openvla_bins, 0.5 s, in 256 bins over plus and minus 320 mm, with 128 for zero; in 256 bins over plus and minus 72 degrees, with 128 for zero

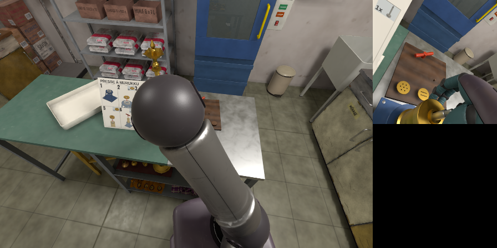R 20 -32 804, 3 63 77, 37 -73 58, 51, tips 15 11 124, 24 77 126, 6 78 125, -10 42 56, -22 42 51. Base. Head -6 52. Camera 810, 0 -62 -79

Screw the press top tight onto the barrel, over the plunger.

129 128 128 128 193 210 97 128 128 128 128 128 128 128 128 128 128 128 128 128 128 128 128 128 128 128 128
